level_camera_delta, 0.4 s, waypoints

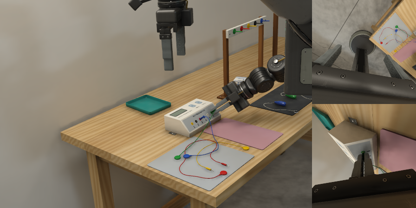R 175 664 1518, -83 56 9, 47 77 -44, 4. L 23 286 981, 0 100 0, 28 0 96, 110. Camera 713, -3 38 93, 100 8 0

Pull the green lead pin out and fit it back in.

R495506505500500500496 L499501501500500500500
